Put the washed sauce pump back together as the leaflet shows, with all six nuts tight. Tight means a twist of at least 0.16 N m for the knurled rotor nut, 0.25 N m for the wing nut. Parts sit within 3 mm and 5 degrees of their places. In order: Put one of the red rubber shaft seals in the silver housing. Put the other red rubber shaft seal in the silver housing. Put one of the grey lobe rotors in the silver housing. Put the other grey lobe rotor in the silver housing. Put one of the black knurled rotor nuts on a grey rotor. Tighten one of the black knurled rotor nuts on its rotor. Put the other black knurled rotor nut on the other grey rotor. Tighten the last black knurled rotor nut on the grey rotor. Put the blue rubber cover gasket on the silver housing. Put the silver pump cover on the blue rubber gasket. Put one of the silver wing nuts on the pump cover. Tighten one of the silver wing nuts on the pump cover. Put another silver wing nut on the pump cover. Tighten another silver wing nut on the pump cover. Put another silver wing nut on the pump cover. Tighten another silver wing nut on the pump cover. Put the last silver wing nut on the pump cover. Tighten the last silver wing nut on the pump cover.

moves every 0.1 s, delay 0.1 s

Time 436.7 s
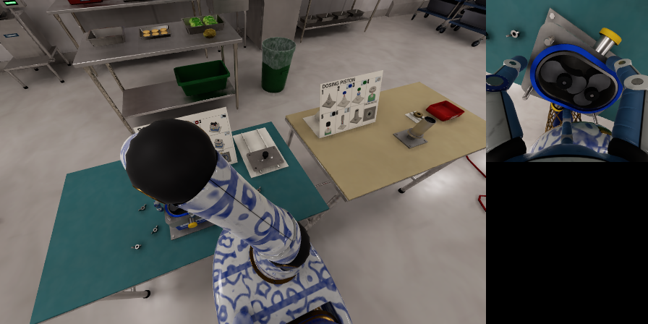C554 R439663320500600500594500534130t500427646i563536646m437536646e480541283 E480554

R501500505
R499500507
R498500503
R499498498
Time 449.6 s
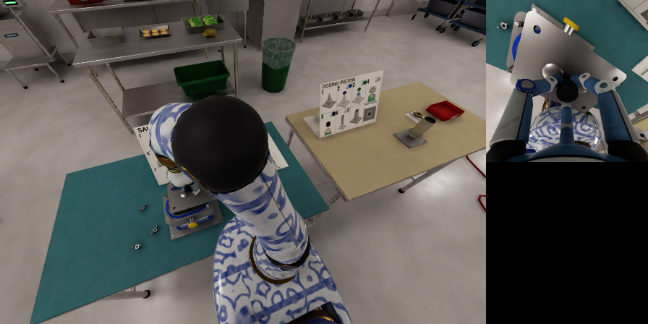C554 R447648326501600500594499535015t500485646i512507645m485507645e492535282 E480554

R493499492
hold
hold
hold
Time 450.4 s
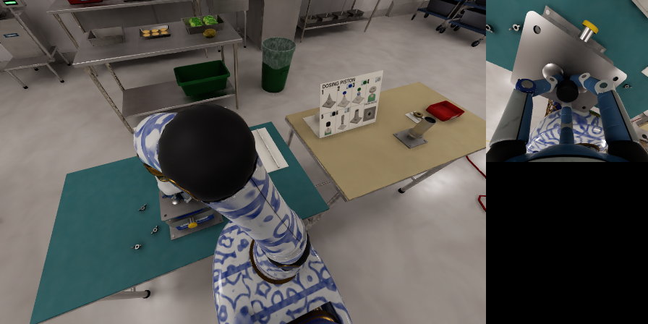C554 R443650322500600500594500535015t500485646i512507645m486508645e491535281 E480554

hold
hold
R499498499
R499501500500500501500
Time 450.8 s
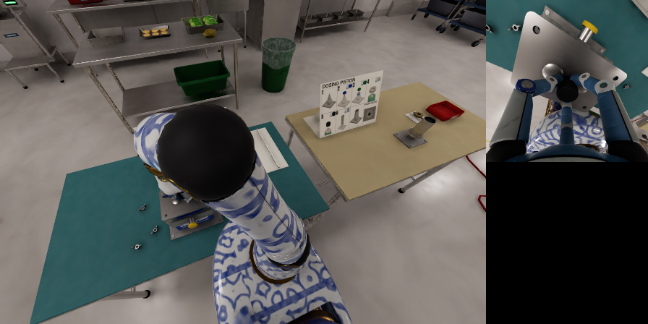C554 R443650323500600500594500535015t500485646i512507645m486508645e490535281 E480554

R499502500
R500501500
R501500500
R501500500
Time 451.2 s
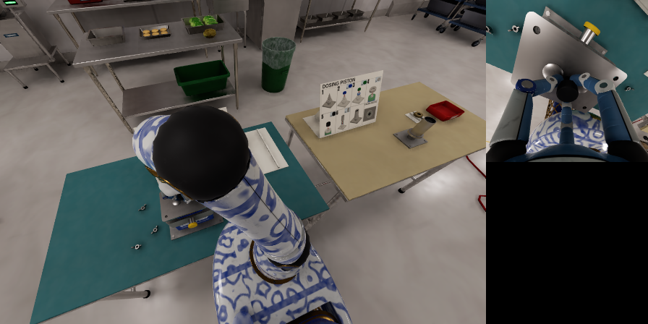C554 R443653323500600500594500535015t500485646i512507645m486508645e489536282 E480554

R500501500
R500501500t500511494i489491493
hold
R501497499
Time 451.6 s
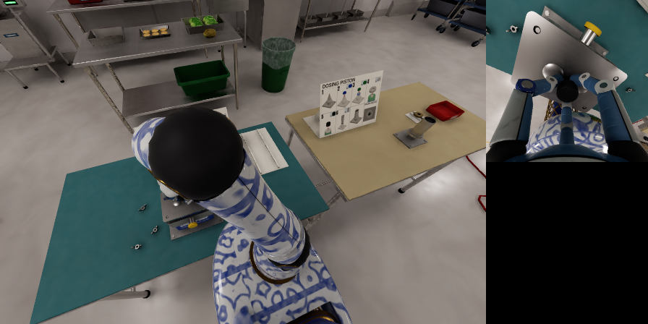C554 R443655323500600500594500535015t500485645i512507645m486508645e487537282 E480554

hold
hold
R500500500
R500504500
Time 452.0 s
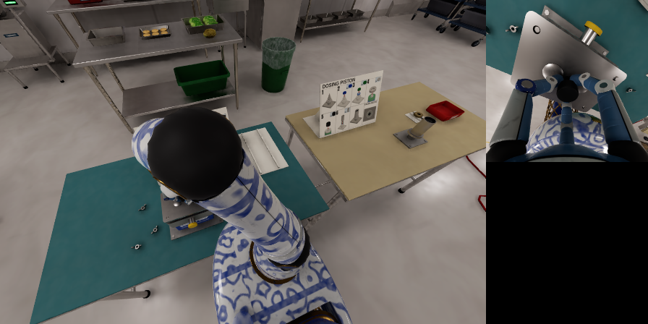C554 R443655323500600500594500535014t500485645i512507646m486508645e487537282 E480554

R500505500
R501503500
R501500499
hold
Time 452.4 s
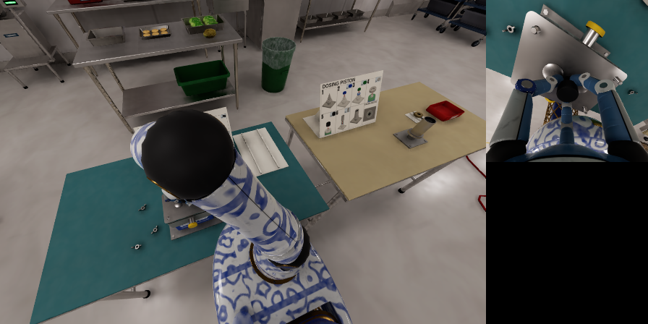C554 R443658323500600500594500535014t500485645i512506645m486508645e485538283 E480554

hold
R501502500t500505498i494496497m506496497
Rt500499500i499500500m500500501
Ri501501500m499501500
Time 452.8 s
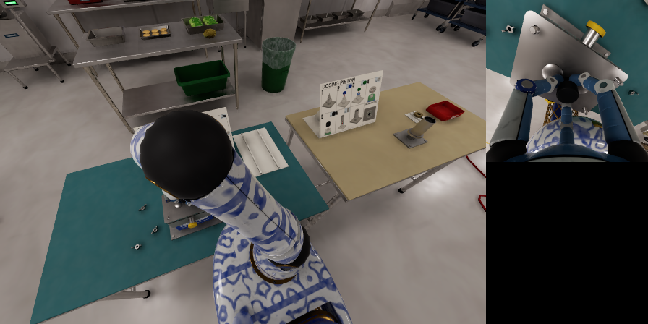C554 R443659323500600500594500535015t500484645i513506646m485508645e484538283 E480554

Rt500498500i502502500m498502500
Rt500498500i502502500m498502500
Rt500497500i502502500m497502500
Rt500489501i509506501m492505501
Rt500485501i511507501m491505501
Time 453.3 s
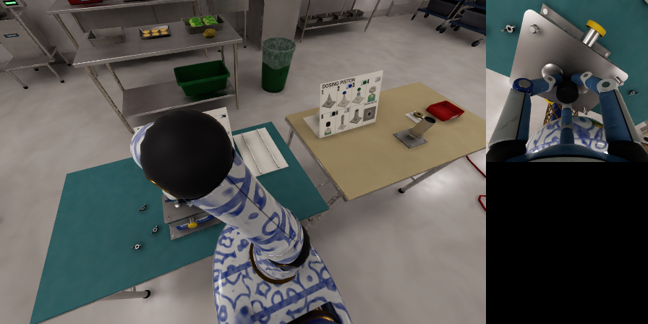C554 R443659323500600500594500535024t500480645i517509646m482510645e484538283 E480554

Rt500485501
Rt500489501m496502501
Rt500493501m498501501
hold
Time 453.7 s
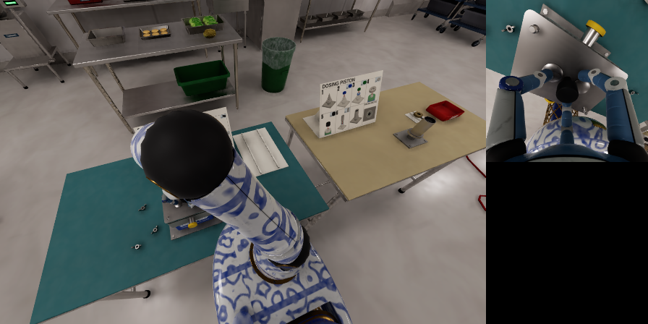C554 R443659323499600500594501535047t500465646i526514647m474515647e484538283 E480554

Rt500499501
Rt500500501
Rt500501501
Rt500502501
Rt500503500
R500501500t500503500
R500498500t500504500
R501492500
R501485500t500502499
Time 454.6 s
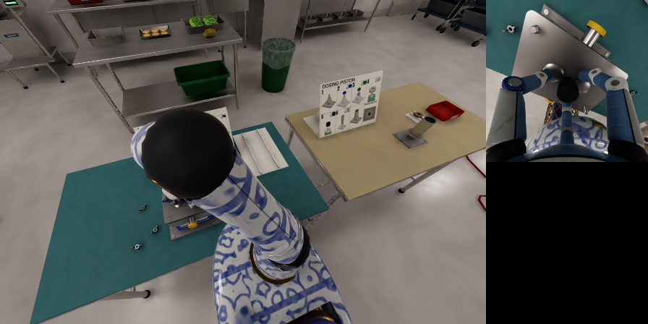C554 R443658323499600500594501535044t500469647i526514647m474515647e486537283 E480554

R500480500
R496478500501498500500
R489478501501496500500
R474484502500491499500
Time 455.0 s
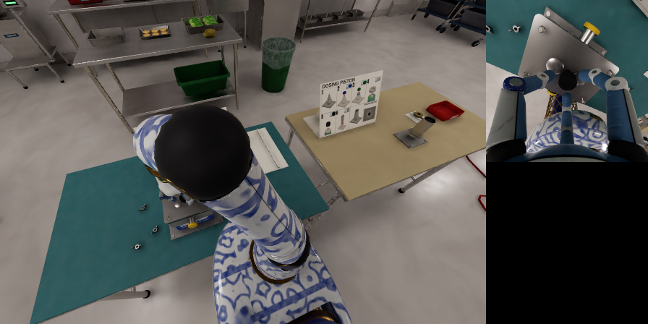C554 R442649323499600501593501537043t500470646i526515647m474515647e490535281 E480554

R452494504500485499500
R438503504500481500500
R436510504500480500500
R439517504500480501500
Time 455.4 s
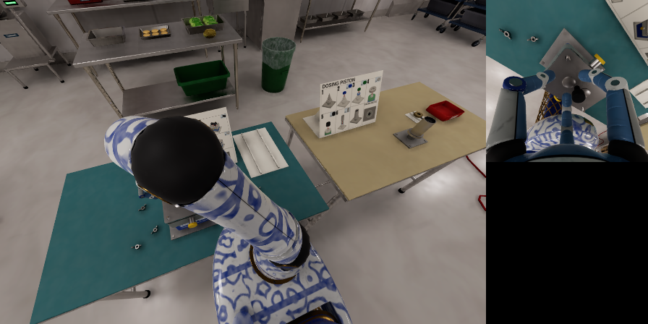C554 R420647324501600500582499558044t500470646i526515647m474515647e474545284 E480554

R442526504500479501500
R449537504500479501500
R457548503500480502500
R463554503500480502500
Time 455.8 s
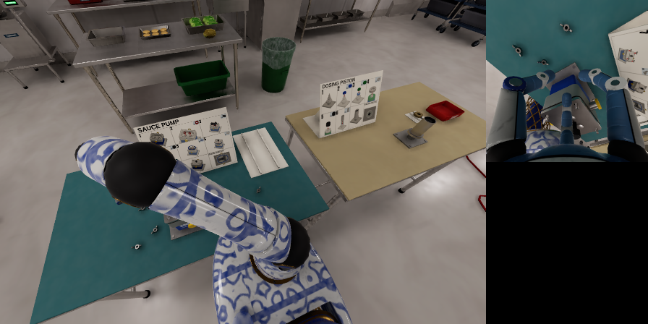C554 R396661326501600500560499580044t500470646i526515647m474515647e457564291 E480554

R466555503500480501500
R470549502500482501500
R477539502500486502500
R486524501500492502500
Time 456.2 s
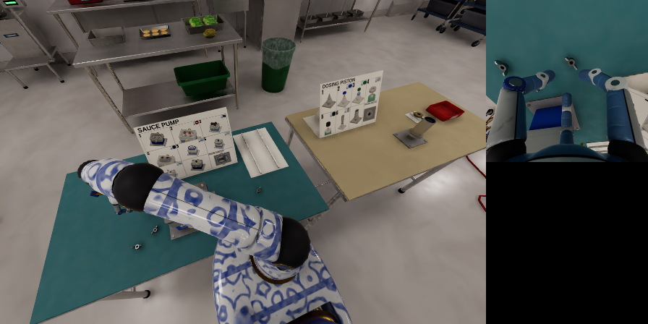C554 R382683327502600500535499594044t500470646i526515647m474515647e447586296 E480554

R494510501500497502500
hold
hold
hold
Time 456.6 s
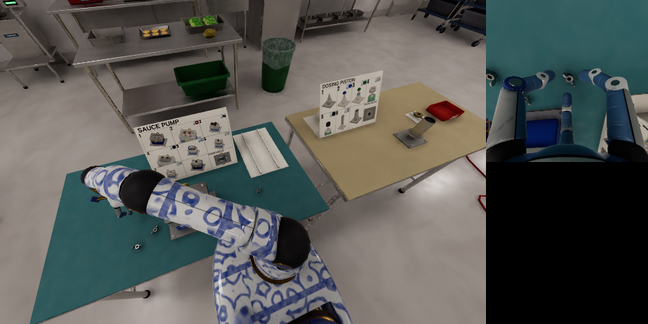C554 R379687327500600500530500595044t500470646i526515647m474515647e446588297 E480554

R501495500500496500500t500504500i496498500m504498500
R501491501500490500500
R502494501500479500500t500502500i499500500m501500500
R502498501500468500500t500504499i494497498m506497498
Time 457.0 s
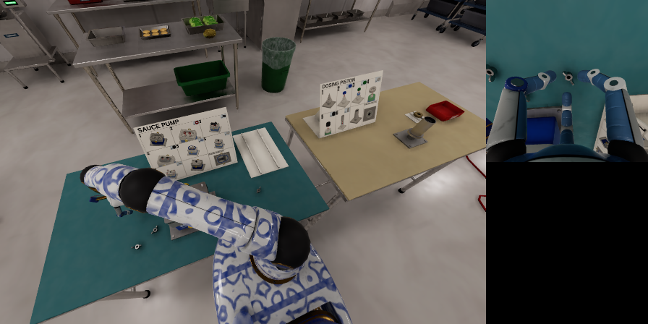C554 R379685327500600500519500598037t500474646i523513647m477513647e447586298 E480554

R503501502500462500500t500501500i499499500m501499500
R504502503500460499500t500504499i494496498m506496498
R504503503500459499500t500500501i501501501m499501501
R504505503500460500500
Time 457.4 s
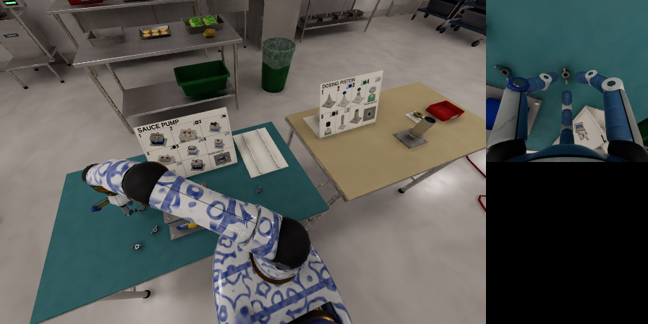C554 R381686328500600500461500592029t500476646i519511645m481511646e448585302 E480554

R503505502500465500500
R503503502500472500500t500499500
R502502501500484500500i501500500
hold
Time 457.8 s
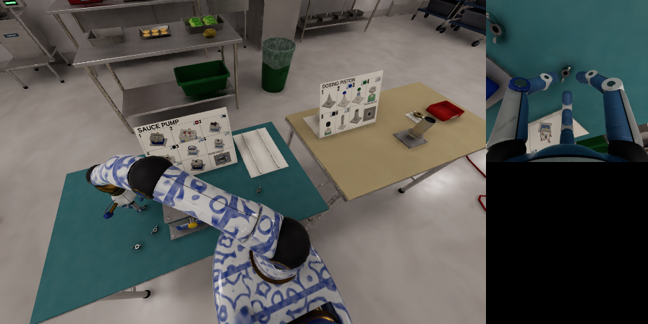C554 R382688329499600500423499563033t500475647i521513647m479513647e450585305 E480554

hold
hold
R500504500
R500510500
